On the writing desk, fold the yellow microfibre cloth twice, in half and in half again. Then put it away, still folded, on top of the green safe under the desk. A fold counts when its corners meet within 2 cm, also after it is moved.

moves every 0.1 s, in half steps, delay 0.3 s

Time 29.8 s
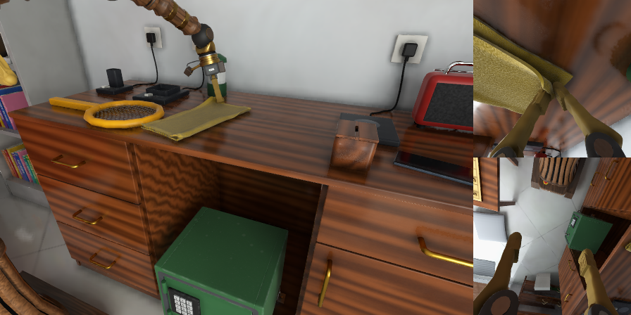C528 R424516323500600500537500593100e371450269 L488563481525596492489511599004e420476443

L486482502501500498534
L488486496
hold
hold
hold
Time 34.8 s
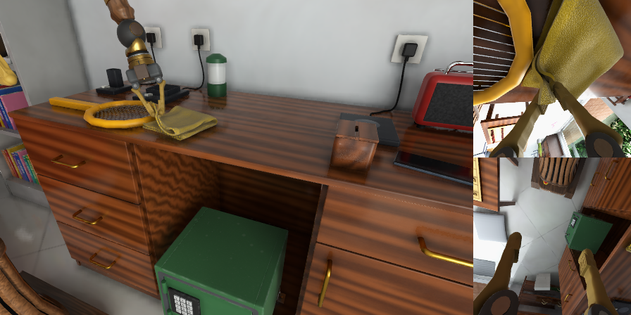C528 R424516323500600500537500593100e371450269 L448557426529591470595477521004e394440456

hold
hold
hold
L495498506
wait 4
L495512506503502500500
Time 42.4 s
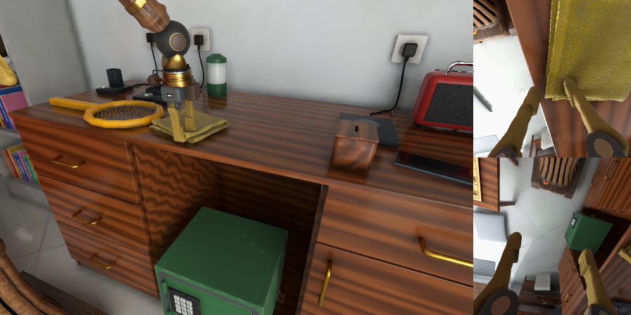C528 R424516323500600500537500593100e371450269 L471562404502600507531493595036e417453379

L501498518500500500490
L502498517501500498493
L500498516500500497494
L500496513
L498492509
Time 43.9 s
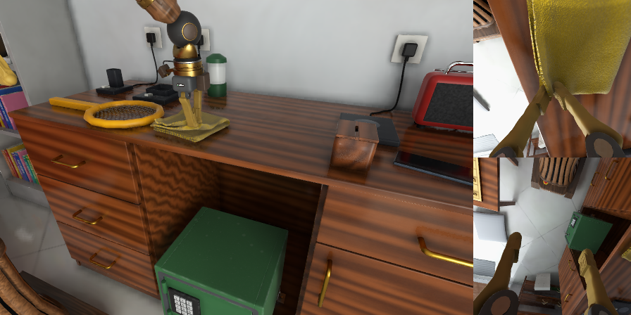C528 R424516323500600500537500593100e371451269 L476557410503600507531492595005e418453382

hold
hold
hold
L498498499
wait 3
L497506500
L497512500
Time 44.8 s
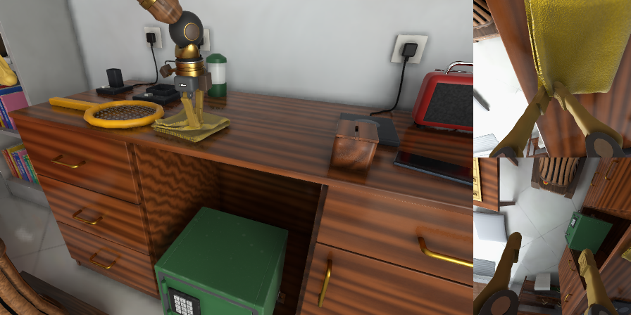C528 R424516323500600500537500593100e371451269 L477557410503600507531492595005e419454382

L497516500
L497514500
L497508498
L495498493500500500510
L493490487500500500509
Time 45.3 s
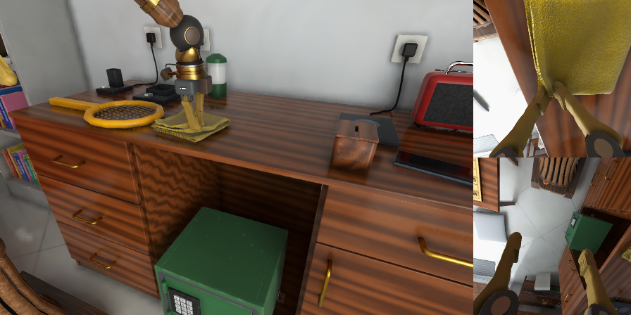C528 R424516323500600500537500593100e371451269 L477559410503600507531492595005e419455382

L491480485500500500520
L491466488
L492454494498502499524
L483450505500514500500
L472454516501528498508
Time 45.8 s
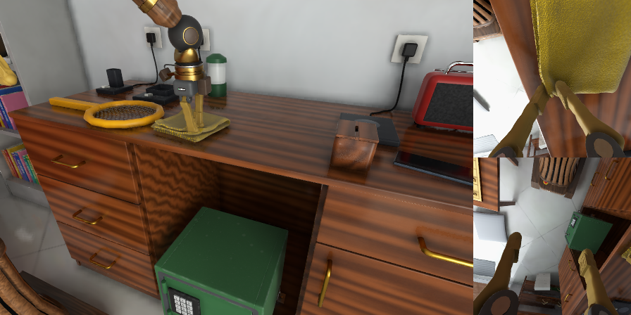C528 R424516323500600500537500593100e371451269 L477559408503600507531492595018e419455381

L463464522501540498500
L459474526501546498506e493478515
L459486526501546498500
L458494528502546497504
L459500526502546497500
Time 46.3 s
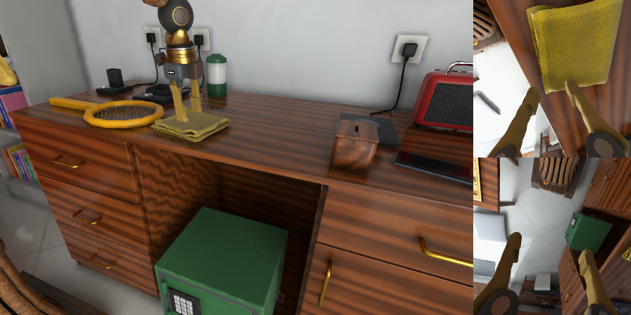C528 R424516323500600500537500593100e371451269 L473550409505600507545491589049e414446382

L459502526502546497503
L459504526501546498500
L456504527501546498504
L456504527501546498500
L456504527502546497504
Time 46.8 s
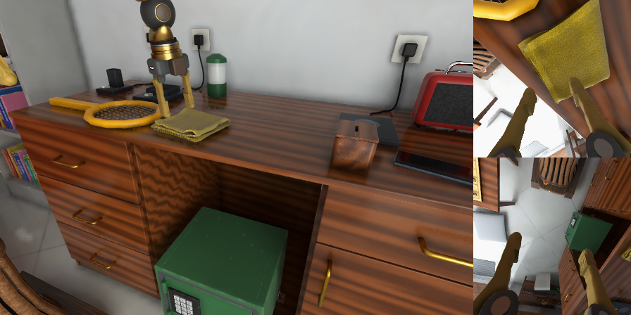C528 R424516323500600500537500593100e371451269 L465549415509599506572489568059e411437390

L457504525504546498500
L457506525504546498504
L459514526503546500500
L463524524501544498504
L474538520501532498500
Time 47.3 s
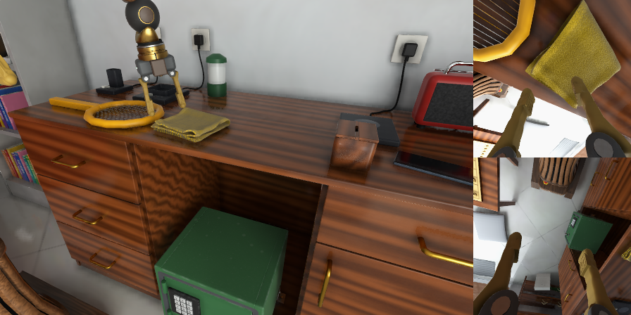C528 R424516323500600500537500593100e371450269 L456551420512599505590487541069e409431403

L486542512
L495532506
hold
L498504503
hold
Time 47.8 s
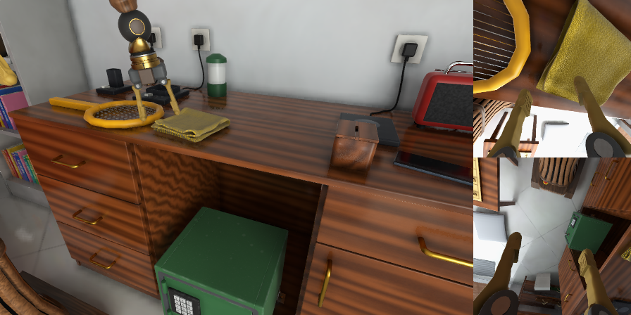C528 R424516323500600500537500593100e371450269 L451557423514599502597486518075e409432415

hold
L496518502
L494536501
L494540501
L496528502500502500492
L502512504
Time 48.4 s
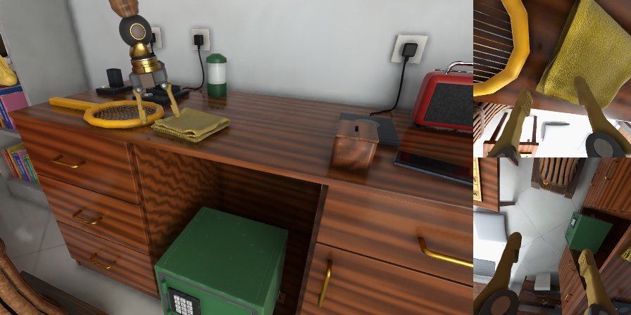C528 R424516323500600500537500593100e371450269 L451559423514599503597486518075e411434416

L508504503500500500477
L513500505
L516500505500500500490
L518500506500500500490
L522500507500500500490
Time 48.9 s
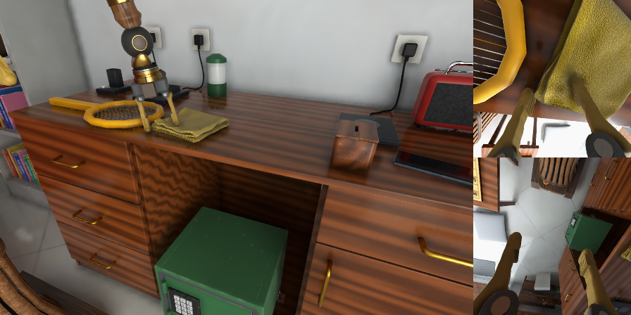C528 R424516323500600500537500593100e371450269 L452564423515599503597485517057e414439417

L522500507499500502490
L522502507499500502490
L515502507500500500490
L508502503500500500490e516524492
L500502503500500500490e513522506
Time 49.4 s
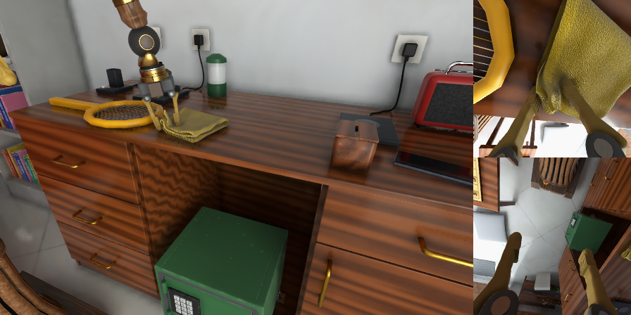C528 R424516323500600500537500593100e371450269 L456564424515599503597485517031e415440416

Le512522514
Le510522516
Le510522516
L496502502500500503496e511522519
Le510524523
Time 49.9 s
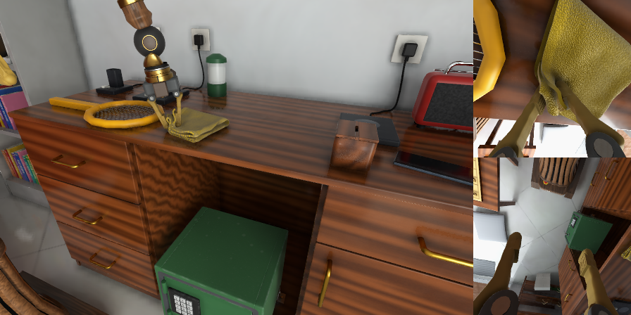C528 R424516323500600500537500593100e371450269 L458564424515599502597485517014e415441419

Le509524525
L496502502500500500500e507526531
L498502503500500500490e508526529
L500500503e511526521
L500498503500500500494
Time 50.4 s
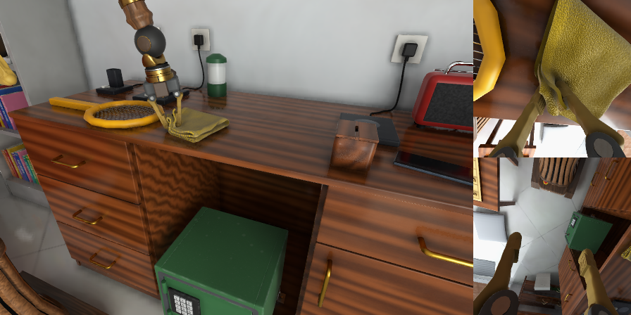C528 R424516323500600500537500593100e371451269 L458564424514599502597486517014e414441425

L500494503500500500494
R495500496 L501482498501500498494
R491500485 L506462489504500498500
R485498470 L511436476507500495500
R479498456 L518410461509498492500
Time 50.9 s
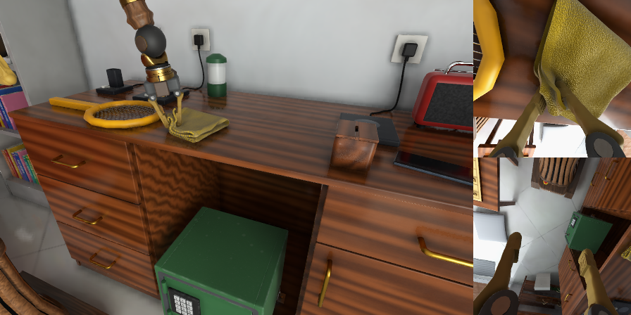C528 R424516323500600500537500593100e371450269 L459564425515599502597485517011e412442430

R475498447 L523392452509498489500
R475498445 L528386445509498489500
R473498443 L532394436510498487500
R473498443 L541412422511496486500
R474498446 L547434407512496484500
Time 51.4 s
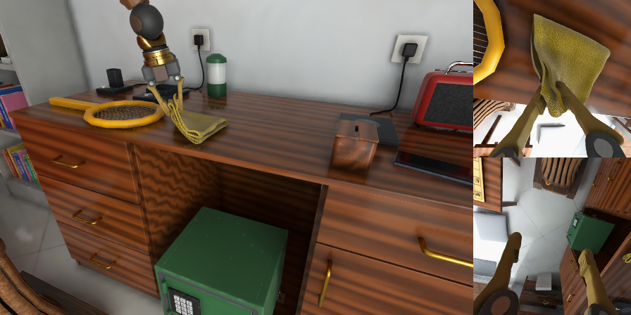C528 R421516316500600500537500593100e367450261 L463548418519598507596480518011e405429421

R479498453 L554458395512496484500
R483498466 L556476389511498486500
R489500481 L559484386511498486500
L557486385510498485500
L557486385511498483500
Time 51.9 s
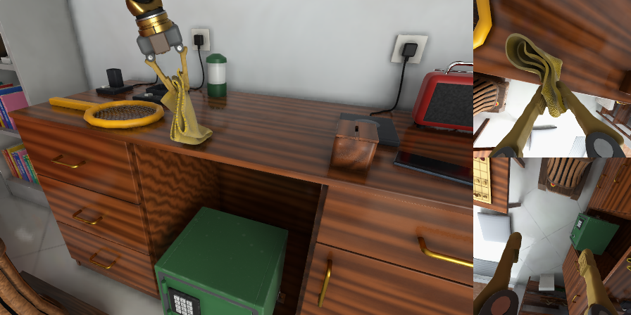C528 R417516304500600500537500593100e361450251 L472533400528595516594470518011e402425400

L557488385511496483500
L557488385512498484500
L554488392512498484500e535590423
L546488406508498486500
L532490431507498488500
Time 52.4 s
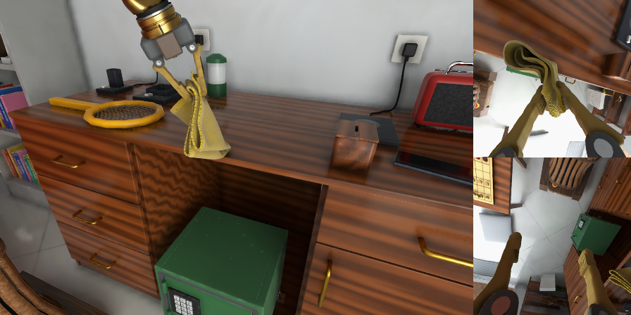C528 R416516303500600500537500593100e360450251 L484531379535591523590460517011e404432383

L517492462
hold
hold
hold
hold
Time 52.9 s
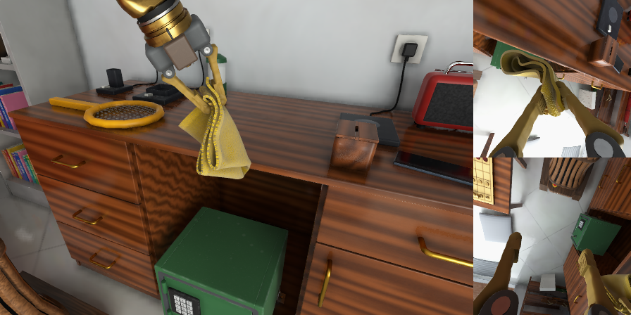C528 R416516303500600500537500593100e360450251 L494529361542586530586452516011e406442371

R497498500
hold
R496496502
R493496502
hold
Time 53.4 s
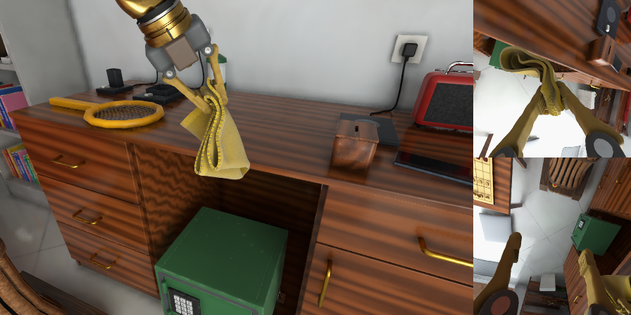C528 R416516303500600500537500593100e360450251 L494529360542586530586452516011e406442370

hold
hold
hold
hold
hold
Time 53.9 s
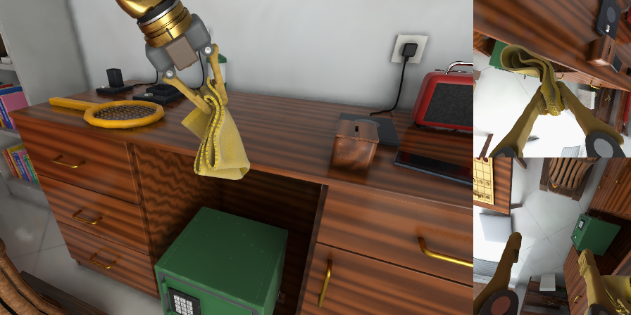C528 R416516303500600500537500593100e360450251 L494529360542586530586452516011e406442370

hold
hold
hold
hold
hold
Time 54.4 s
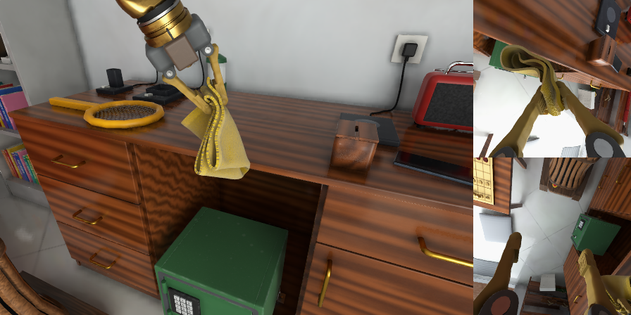C528 R416515303500600500537500593100e360450251 L494529360542586530586452516011e406442370

hold
hold
hold
hold
hold
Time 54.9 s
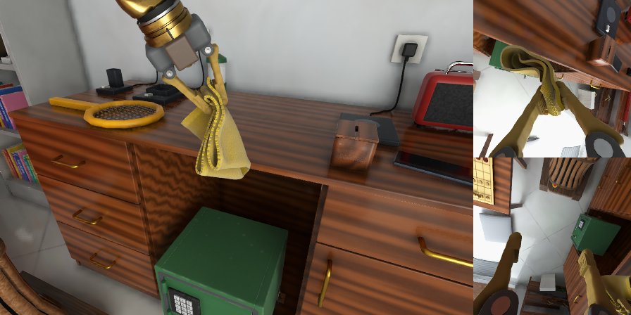C528 R416515303500600500537500593100e360450251 L494529360542586530586452516011e406442370

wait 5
L496498499
R497504500e514520508 L496504499e522542497
R497514500e514530508 L494514501e522552497
R497528500e514544508 L496526502e523566500
R498540503e515558507 L496538502e523578500
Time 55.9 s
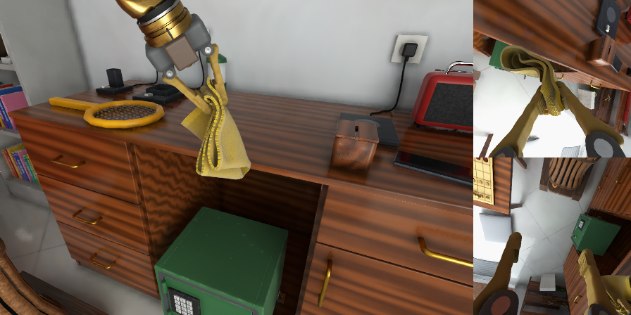C528 R416515303500600500537500593100e360450251 L494529360542586530586452516011e406442370

R498552503e515568507 L496550502e524586499
R496562502e516574505 L496562502e524594496
R497562500e516574505 L496562502e524596496
R497562500e513574505 L496562502e524594496
R497556500e513572505 L497556500e522592497
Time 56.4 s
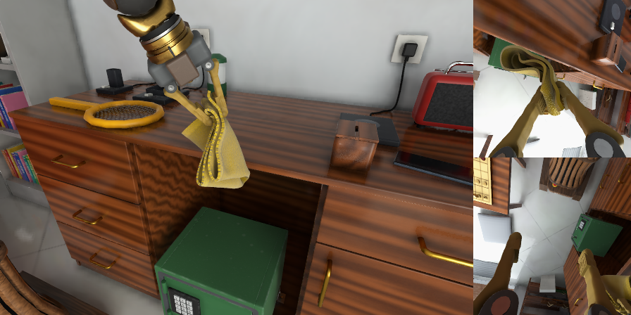C528 R416522303500600500537500593100e360456251 L494535360542586530586452516011e406448370

R496552502e513570505 L494552501e521588499
R496552502e513568505 L496550499e521588499
R496552502e513568506 L494550501e521588499
R496552502e513568505 L496550502e521588499
R499552502e513570505 L496552502e521588499
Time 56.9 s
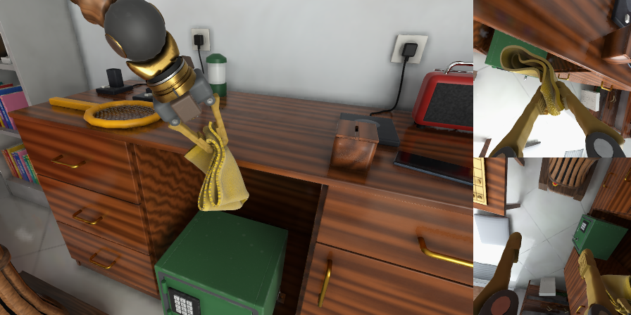C528 R416535303500600500537500593100e361468251 L494548360542586530586452516011e407461370

R499550502e513568505 L496550502e521586499
R497552500e513568505 L496552502e521586499
R496550502e513566505 L496548502e521584499
R496550502e513566505 L496550502e521584499
R496546502e511564506 L496546502e520582500
